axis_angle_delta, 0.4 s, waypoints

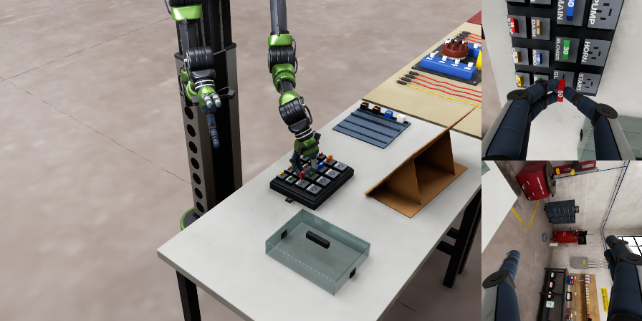R 504 -470 1258, 85 -49 -17, 15 -8 99, 126, tips 0 -75 146, 12 74 147, -12 74 147. L 549 -129 926, -8 0 -100, 99 9 -8, 3, tips 0 9 144, 12 -11 146, -12 -11 146. Base. Camera 1425 -1189 1966, -61 54 -58, 68 73 -4

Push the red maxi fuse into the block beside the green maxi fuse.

right position: 0.0 0.1 0.0; rotation: -0.66 0.68 0.32 0.1; thumb: 0.0 0.0 0.0; index: 0.0 0.0 0.0; middle: 0.0 0.0 0.0
left position: 0.0 0.0 -1.0; rotation: -0.84 -0.39 -0.38 0.5; gripper: 0.0; thumb: 0.0 -2.2 -1.3; index: 0.0 2.0 -1.0; middle: 0.0 2.0 -1.0
base: 0.0 0.0 0.0
